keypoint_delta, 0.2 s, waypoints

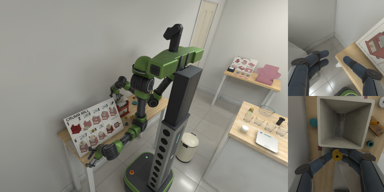R -186 809 1151, 0 100 0, 87 0 -50, 15, tips 0 -16 144, 12 15 146, -12 18 147. L -267 936 603, -63 77 -12, -19 0 98, 32, tips 0 25 145, 12 -24 146, -12 -24 147. Base. Camera 981, 6 53 84, 99 -11 0

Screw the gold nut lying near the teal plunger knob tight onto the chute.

R500500500513500493486500508t500517492i500487495m500482493 L500500500500500496499500504t500500500i500500500m500500500 B500500500
